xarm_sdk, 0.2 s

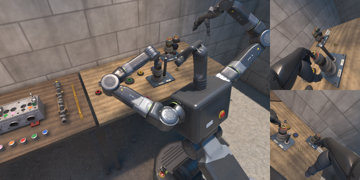R 368 -343 382, 0 0 -100, 100 0 0, 96, tips 15 -12 123, 21 106 124, 4 106 125, -13 107 122, -28 104 102. L 473 -59 199, 16 -19 -97, -62 75 -24, 40, tips 15 -7 124, 16 -81 125, 6 -43 74, -10 -41 66, -21 -40 59. Base. Camera -253 606 842, 62 -40 -67, -58 -81 -5
right.set_servo_cartesian([367.9, -343.2, 381.9, -179.9, 0.0, 89.9])
right.set_gripper_position(850)
right.move_thumb(15.0, -12.0, 123.1)
right.move_index(21.1, 105.6, 124.2)
right.move_middle(4.0, 106.3, 125.3)
right.move_ring(-12.5, 106.7, 121.6)
right.move_little(-28.1, 104.3, 102.2)
left.set_servo_cartesian([473.2, -59.1, 198.7, -165.8, 0.0, -140.4])
left.set_gripper_position(354)
left.move_thumb(14.8, -7.3, 124.3)
left.move_index(15.8, -81.3, 124.9)
left.move_middle(6.4, -43.4, 73.9)
left.move_ring(-9.9, -40.7, 66.4)
left.move_little(-21.1, -39.6, 59.3)
base.move(0.0, 0.0, 0.0)

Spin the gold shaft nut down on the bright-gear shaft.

right.set_servo_cartesian([369.8, -344.2, 381.0, -179.9, -0.1, 89.9])
left.set_servo_cartesian([494.5, -62.7, 197.8, -166.2, 0.0, -140.2])
left.set_gripper_position(361)
left.move_thumb(14.7, -7.5, 124.3)
left.move_index(14.4, -83.9, 124.9)
left.move_middle(6.4, -43.4, 74.0)
left.move_ring(-9.9, -40.7, 65.8)
left.move_little(-20.9, -39.6, 59.4)
base.move(0.1, 0.1, 0.0)
